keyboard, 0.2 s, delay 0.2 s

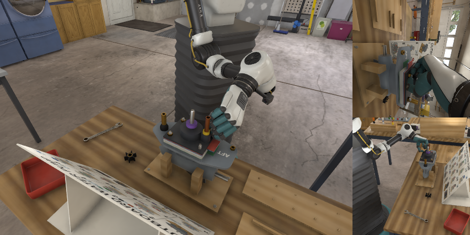R 95 362 412, -72 70 1, -1 0 -100, 2, tips 17 34 107, 18 59 108, 7 43 74, -10 40 66, -21 39 60. Base. Camera 562, 1 61 79, 100 -1 0

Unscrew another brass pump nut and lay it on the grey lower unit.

> d1 s2 q18 x2 thumb 0 11 -5 index 2 -9 -6 middle 0 0 -2 ring 0 0 -3 little 1 0 -2
